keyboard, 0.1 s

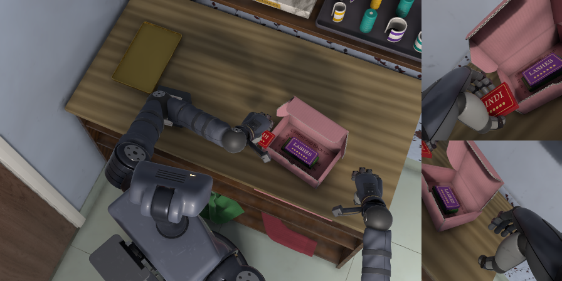R 376 1572 489, 1 99 17, 6 -17 98, 52, tips 15 13 124, 21 80 125, 4 81 125, -12 81 121, -28 83 109. L 98 1615 693, 8 99 11, -61 14 -78, 50, tips 15 -12 124, 21 -77 125, 4 -77 125, -13 -77 122, -28 -73 109. Base. Camera 1749, -4 92 38, 100 4 0

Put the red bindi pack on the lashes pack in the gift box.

L> d17 s8 l1 x15
